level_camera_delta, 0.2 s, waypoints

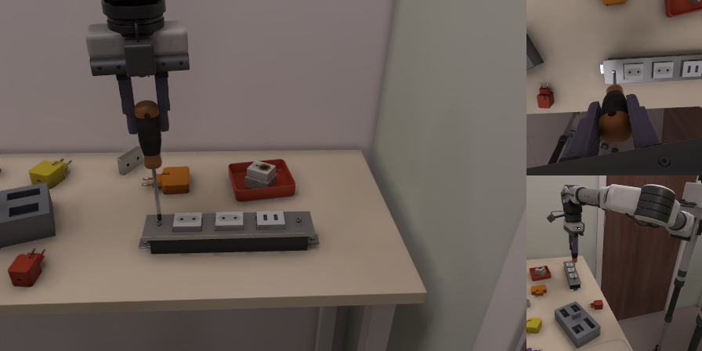R -143 274 568, 0 100 1, 97 0 23, 28. Base. Camera 474, 1 53 85, 100 -2 0

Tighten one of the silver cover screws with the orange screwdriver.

R498500497500388500490 B500500500
